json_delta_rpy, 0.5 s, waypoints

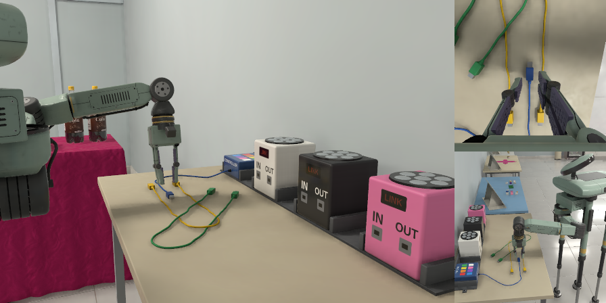R 676 155 58, -6 -16 -99, -93 37 0, 30. Base. Camera 8 -753 340, 70 69 -18, 71 -71 0

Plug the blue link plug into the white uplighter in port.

{"arm": {"position": {"x": 1.2, "y": -1.3, "z": -34.4}, "rotation": {"roll": 0.1, "pitch": 0.2, "yaw": -0.7}}, "base": {"forward": 0.0, "left": 0.2, "turn_left": 0.0}}
